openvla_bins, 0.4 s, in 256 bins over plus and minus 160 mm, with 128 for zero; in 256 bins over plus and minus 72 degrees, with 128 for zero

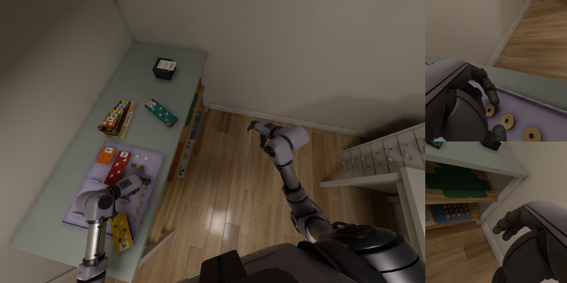R 213 -23 693, 0 36 93, -44 -84 33, 88, tips 15 -4 125, 25 98 125, 5 99 125, -11 40 66, -27 37 59. L -355 231 719, 0 36 93, -73 64 -25, 15, tips 15 -25 108, 23 -68 110, 5 -43 75, -11 -40 66, -27 -37 59. Base. Head -17 69. Camera 784, 0 -36 -93

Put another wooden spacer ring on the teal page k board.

128 128 128 128 128 128 233 128 128 128 128 128 128 128 128 128 128 128 128 128 128 128 128 134 145 128 128 128 41 128 128 128 128 128 128 128 128 128 128 128 128 128 128 128 128 128 128 128 128
